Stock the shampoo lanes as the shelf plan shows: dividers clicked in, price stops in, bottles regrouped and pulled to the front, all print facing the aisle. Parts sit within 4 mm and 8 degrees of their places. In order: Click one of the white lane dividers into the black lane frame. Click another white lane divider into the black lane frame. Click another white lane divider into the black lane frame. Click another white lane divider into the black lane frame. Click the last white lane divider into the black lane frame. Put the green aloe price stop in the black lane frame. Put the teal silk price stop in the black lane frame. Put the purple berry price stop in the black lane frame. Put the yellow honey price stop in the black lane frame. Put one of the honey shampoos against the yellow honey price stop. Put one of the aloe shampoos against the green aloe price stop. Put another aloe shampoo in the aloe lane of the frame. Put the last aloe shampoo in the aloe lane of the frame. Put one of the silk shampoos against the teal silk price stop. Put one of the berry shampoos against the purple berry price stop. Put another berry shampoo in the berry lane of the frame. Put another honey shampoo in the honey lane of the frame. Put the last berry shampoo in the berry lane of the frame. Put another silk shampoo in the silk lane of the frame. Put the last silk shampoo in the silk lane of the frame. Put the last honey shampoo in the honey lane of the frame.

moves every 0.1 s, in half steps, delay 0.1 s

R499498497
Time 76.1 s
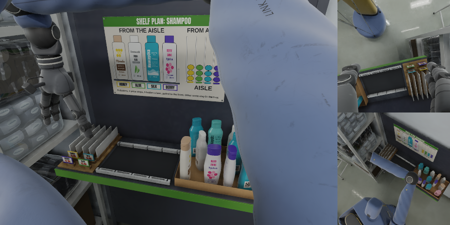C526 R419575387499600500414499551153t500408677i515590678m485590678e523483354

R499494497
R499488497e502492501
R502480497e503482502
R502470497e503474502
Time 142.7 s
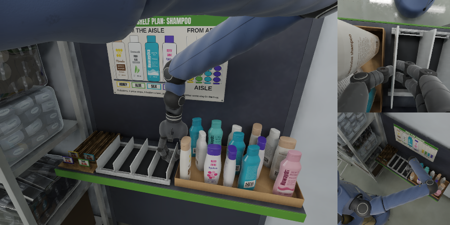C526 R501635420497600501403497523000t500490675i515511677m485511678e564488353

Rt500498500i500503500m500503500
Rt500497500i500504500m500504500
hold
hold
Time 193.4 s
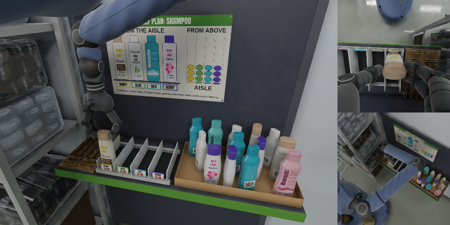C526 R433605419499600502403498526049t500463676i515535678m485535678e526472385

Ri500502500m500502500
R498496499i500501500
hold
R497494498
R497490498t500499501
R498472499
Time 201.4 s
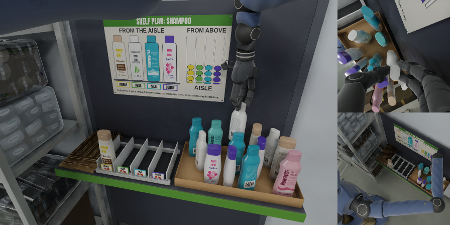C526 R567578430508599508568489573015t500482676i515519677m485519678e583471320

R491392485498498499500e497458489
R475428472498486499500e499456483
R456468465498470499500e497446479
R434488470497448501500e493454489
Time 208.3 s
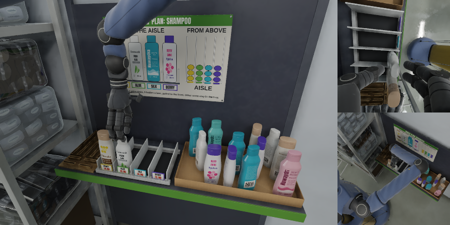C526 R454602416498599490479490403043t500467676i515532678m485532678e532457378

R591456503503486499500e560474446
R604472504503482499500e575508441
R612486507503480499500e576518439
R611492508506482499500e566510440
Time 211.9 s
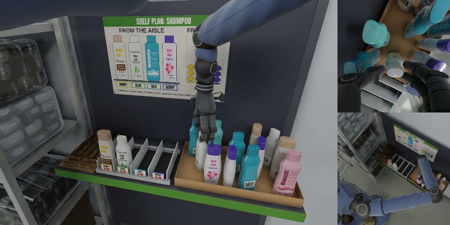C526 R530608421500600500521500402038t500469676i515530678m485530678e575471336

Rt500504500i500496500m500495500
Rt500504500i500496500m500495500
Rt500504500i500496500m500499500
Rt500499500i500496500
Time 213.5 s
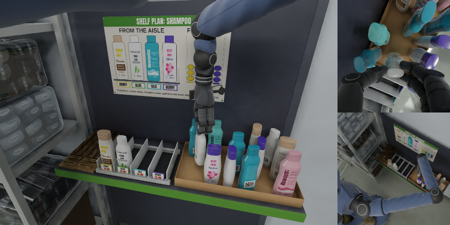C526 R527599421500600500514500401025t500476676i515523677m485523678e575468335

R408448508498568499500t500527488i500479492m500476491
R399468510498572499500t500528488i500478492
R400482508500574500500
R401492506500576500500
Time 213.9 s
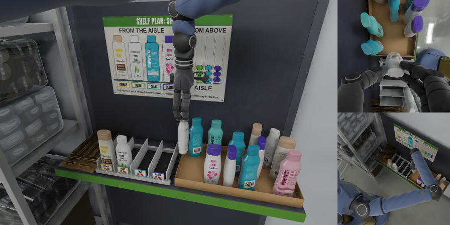C526 R509586423500600500467500406024t500477676i515522677m485523678e570465342

R401494506500576500500
R400494508500574500500
R400496508500574500500e451516559
R399498507500576500500e449514558
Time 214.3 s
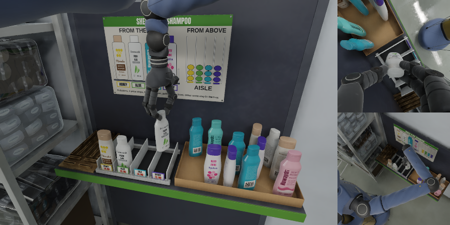C526 R488586425501600500421501439024t500477676i515522678m485523678e561469354

R399496507500576500500e448520557
R398496509502578501500e447520554
R403500508502572501500e444510552
R421502505500558500500e443480545
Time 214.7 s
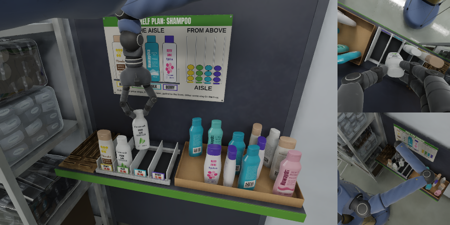C526 R466586427501600500400501492024t500477676i515522678m485523678e549472367

R446500504500540500500e455466531
R474496500502520501500e482478510
hold
hold
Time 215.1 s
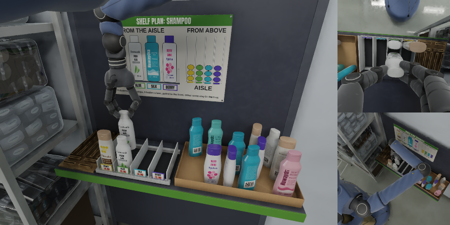C526 R454587429501600500403501524024t500477676i515522678m485523678e539466374

R499498497
hold
hold
R494496498
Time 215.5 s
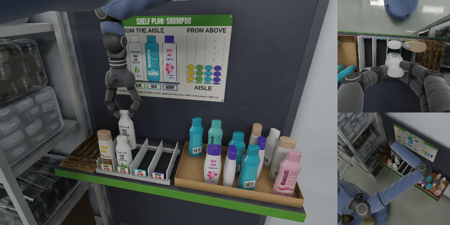C526 R454587428500600501403500524024t500477676i515522678m485523678e540466374

hold
R497496498
hold
hold
R503514495499500502500e505496496
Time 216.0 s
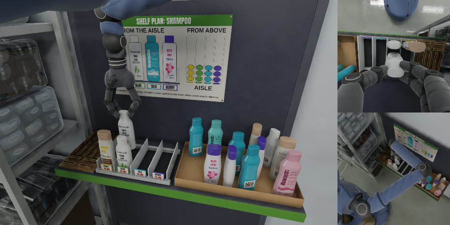C526 R454587429500600501403500524024t500477676i515522678m485523678e540467374

R507532493500500504500e510492492
R506544490500500504500e504510498
R500552488e503530502
R496554488e501538506
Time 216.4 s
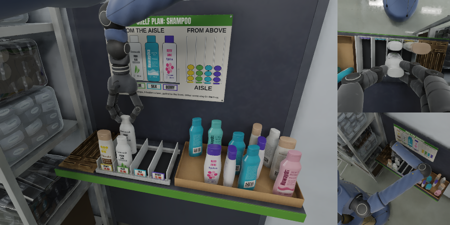C526 R455594428498600500403498524024t500477676i515522678m485523678e540466374

R493546489
R494532491
R495526492
R498518496
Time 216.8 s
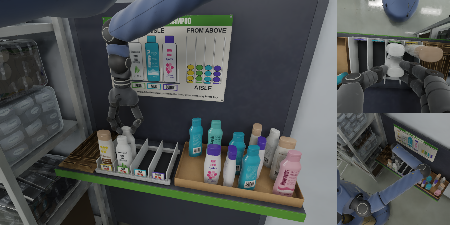C526 R454605426498600500403498524024t500477676i515522678m485523678e540473375

R498514496e509532496
R498506499
R498500499
hold
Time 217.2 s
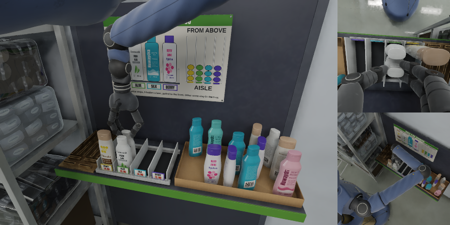C526 R455608425498600500403498524024t500477676i515522678m485523678e541477375

hold
Rt500521492i500483494m500482494
Rt500507497i500494498m500494498
Rt500499500i500501500m500501500
Rt500498500i500502500m500502500
Rt500497500i500503500m500503500
Rt500496500i500504500m500504500
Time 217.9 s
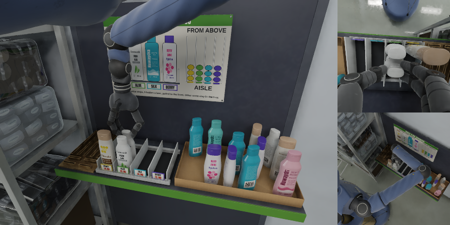C526 R454608425498600500403498524028t500474676i515524678m485525678e541478375

Rt500492500i500509500m500508500
Ri500509500m500508500
Ri500506500m500505500
Ri500501500m500501500
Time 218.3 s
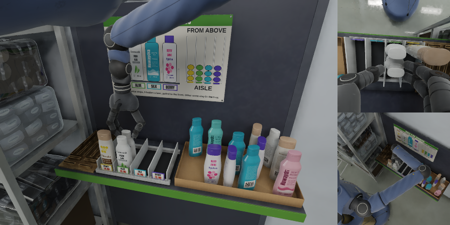C526 R455608425498600500403498524044t500467676i515533678m485533678e541478375

hold
R497496498
hold
R498494499
R498490499
R499472497
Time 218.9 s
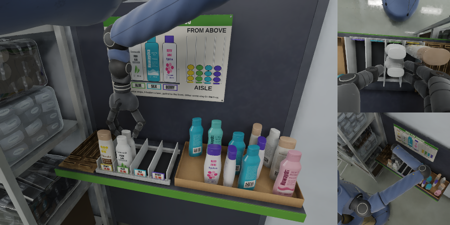C526 R455608425498600500403498524045t500466676i515533678m485533678e541478375

R504452498500502500500
R527438498500506500500
R554436496500510500500
R588452496500516500500e560474443
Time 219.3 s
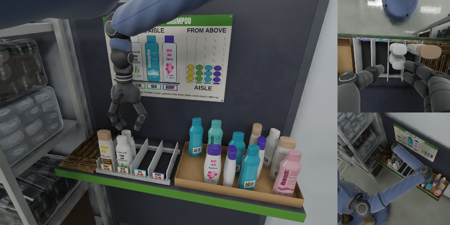C526 R459598425497600500404497527045t500466676i515533678m485533678e544473372

R609478495500520500500e568490434
R618492496499522502500e572502427
R618496496499524502500e567506427
R618498496502524501500e559508429
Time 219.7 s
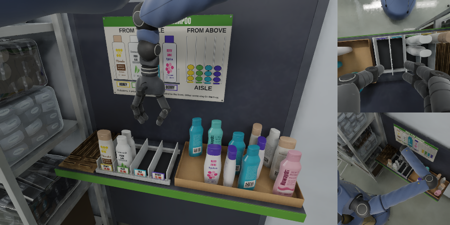C526 R483593425496600501409496541045t500466676i515533678m485533678e559469357

R616498495503522499500e557510427
R616496495500522500500e550508432
R618496496500522500500e543506435
R618496496503522499500e541510436
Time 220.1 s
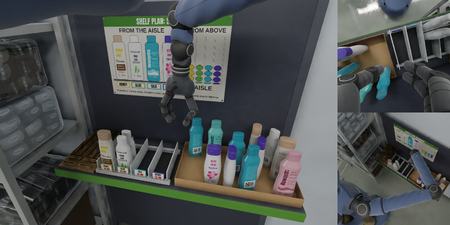C526 R510593424495600502417495556045t500466676i515533678m485533678e571470341

R618496496503522499500e539512437
R616498495500522500500e532512445
R616498495500522500500e526512450
R618496496501524498500e525508449
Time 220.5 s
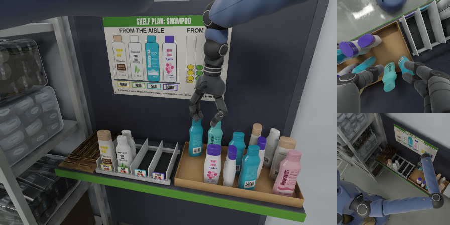C526 R537593423495600503428494569045t500466676i515533678m485533678e580472327

R618494496503524499500e521508456
R616496495503522499500e517514466
R618496496501522498500e514510471
R618498496501522498500e510510476
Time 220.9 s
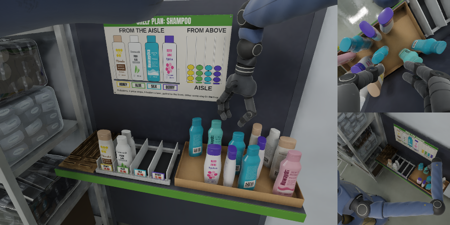C526 R563593423495600505441493580045t500466676i515533678m485533678e585473317

R615498497503522499500e508510479
R615496497503522499500
R611498497502522497500
R588500496502518497500
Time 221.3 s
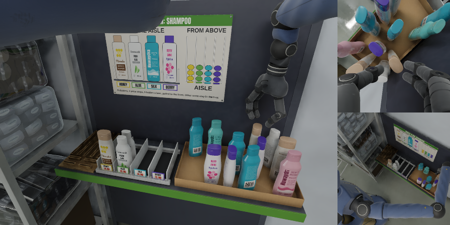C526 R590593422495600507455491589045t500466676i515533678m485533678e587475312

R560500498501512498500
R529498499501506498500
hold
hold
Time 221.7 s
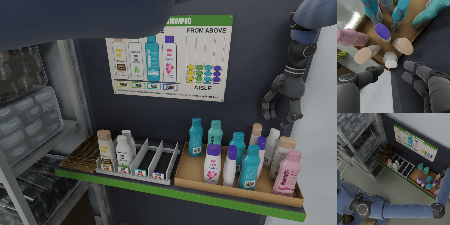C526 R602594422496600508463491592045t500466676i515533678m485533678e587477311

R497496498
R499500497
R500516496e495504516
R502534494499498497500e496512514
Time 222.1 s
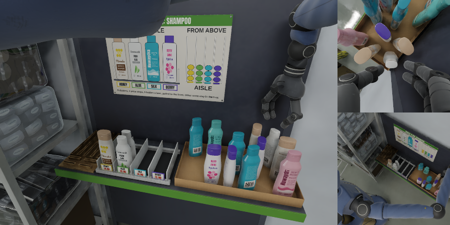C526 R602595422496600508462491592045t500466676i515533678m485533678e587477311

R503544495
R503548492500498500500
R500538496
R499526497
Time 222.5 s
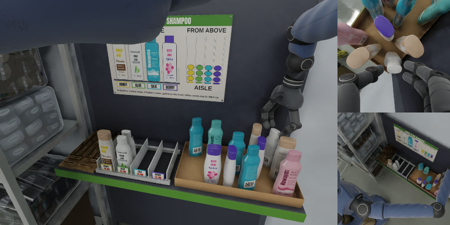C526 R603605421497600508461492592045t500466676i515533678m485533678e587480313

R497512498
hold
hold
hold
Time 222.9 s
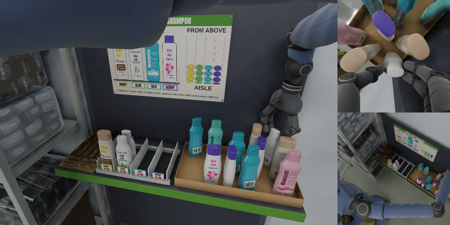C526 R603608421497600508461492592045t500466676i515533678m485533678e587482313

hold
hold
R498494499
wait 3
Rt500504500i500496500m500495500
hold
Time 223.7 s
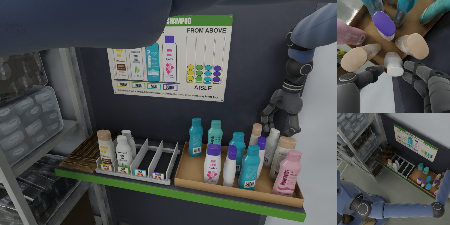C526 R603608421497600508461492592045t500466676i515533678m485533678e587482313

Ri500496500m500495500
Rt500504500i500496500m500495500
Ri500496500m500495500
Rt500504500i500496500m500495500
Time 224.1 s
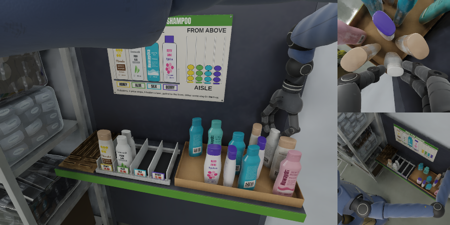C526 R603608421497600508461492592036t500470676i515529678m485527678e587482313

Rt500503500i500496500m500495500
Rt500504500i500499500m500495500
Rt500499500m500499500
Rt500510497i500492498m500493497
Rt500520492i500483494m500485494
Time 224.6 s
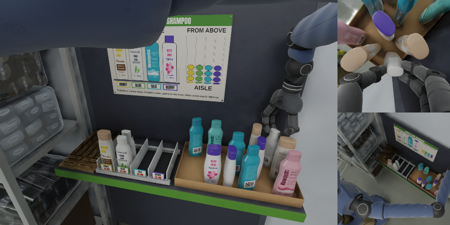C526 R603608421497600508461492592029t500473676i515526678m485522678e587482313

hold
Rt500520492i500483494m500486495
hold
Rt500520492i500482494
Rt500521492m500486495
Ri500481494
Rt500522491
Ri500480493m500485495
R497494498t500523491
Rm500484494
Rt500524490i500479492
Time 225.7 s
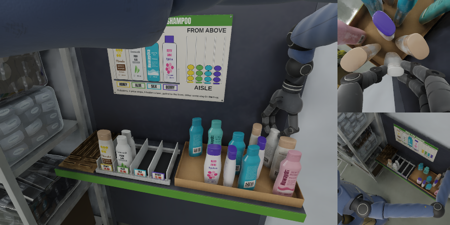C526 R603608421497600508461492592023t500476675i515524678m485519677e587482313

Ri500478492
hold
R497490498t500525489i500477492m500483494
R497468498t500526488i500477491m500482493
R497440498i500476491
R497406498e498466499
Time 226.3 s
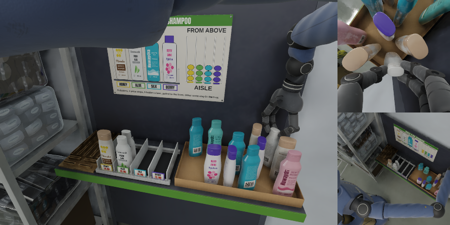C526 R603606421497600508461492592023t500476675i515524678m485519677e587481312

R497384498e498452496
R497372498e497452493
R496372495e496458495
R495378492e494456498
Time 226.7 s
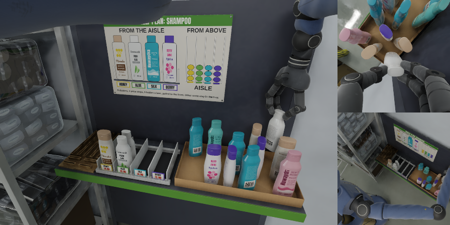C526 R603583421497600509461491592023t500476675i515524678m485519677e588471308

R493388489498498499500e494458498
R484422480498492499500e496464491
R466456476497480501500e496468491
R434480485497454501500e493474507
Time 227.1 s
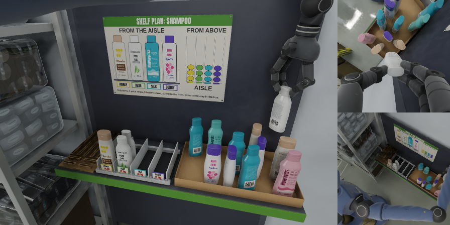C526 R602562418497600509459491591023t500476675i515524678m485519677e588462303

R405490501498428499500e489480521
R387496514500414500500e485482535
R382496518499408502500e481482545
R381496517499406502500e476482556
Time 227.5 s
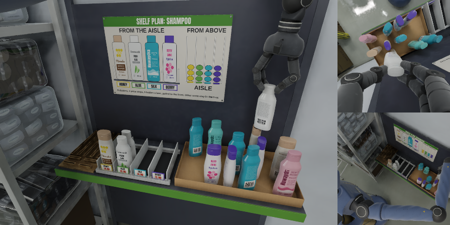C526 R584560418495600506421492561023t500476675i515524678m485519677e586456305

R379496516499406502500e474480557
R379496516499406502500e469476561
R381494517499406502500e464476569
R381494517499406502500e460476572
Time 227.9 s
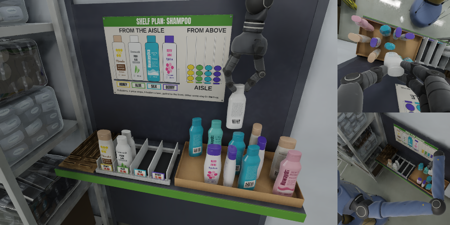C526 R558560422492600500400492495023t500476675i515524678m485519677e580451316

R381496517499408502500e456474569
R381496517499408502500e451472571
R382496515499408502500e445470572
R382494515499408502500e441468571
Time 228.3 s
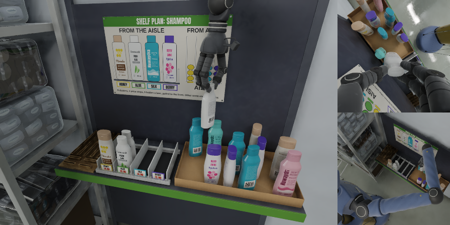C526 R532560426494600494428492431023t500476675i515524678m485519677e571444332

R381494517499406502500e438472572
R381496517500406500500e434474572
R382496515500408500500e429472568
R380494514499408502500e423472565
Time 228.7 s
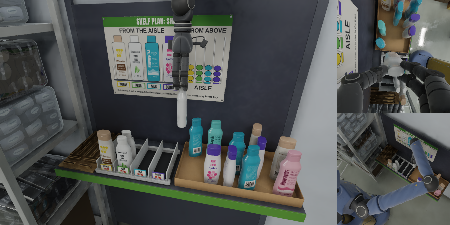C526 R507560430500600491491491401023t500476675i515524678m485519677e556436347

R382496515499408502500e427484563
R382502515499408502500e427494563
R382512515501408503500e423494562
R387532514501412503500e421500561
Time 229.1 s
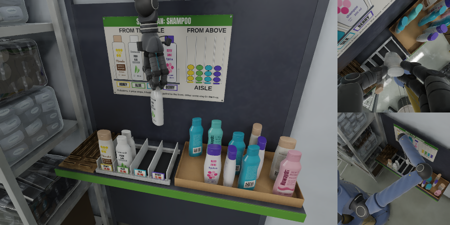C526 R481560434506600492558491419023t500476675i515524678m485519677e539431362

R397552513500420500500
R420578511502436501500
R444592507502456501500
R471584501502476501500
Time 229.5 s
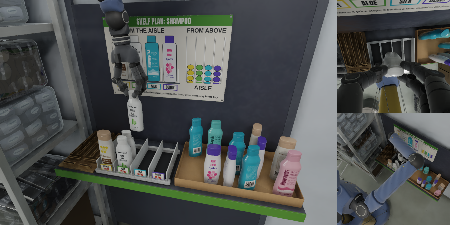C526 R459572438509600497593490466023t500476675i515524678m485519677e522433375

R489562498502490501500
R498532499e498524511
hold
hold
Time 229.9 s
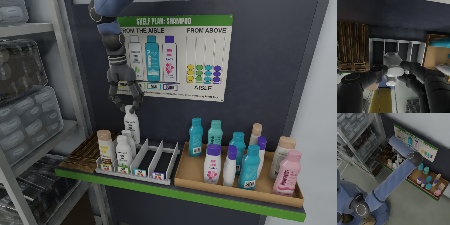C526 R456587438509600498597491477023t500476675i515524678m485519677e518442381

hold
R497496498
hold
R498498499
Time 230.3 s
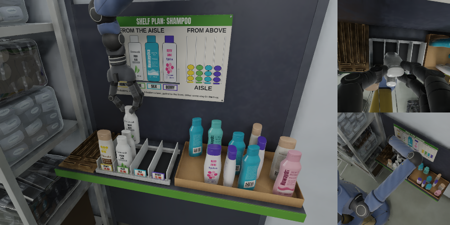C526 R455587438509600498597491477023t500476675i515524678m485519677e518441381

R499498497
hold
R497496498
hold
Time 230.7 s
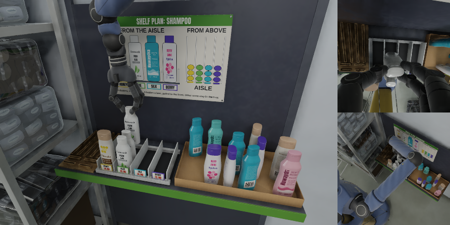C526 R456587438509600498597491477023t500476675i515524678m485519677e518442381

hold
R497514498498504499500
R495532497499506497500
R493546493i500475490m500483494
R494550491500502500500
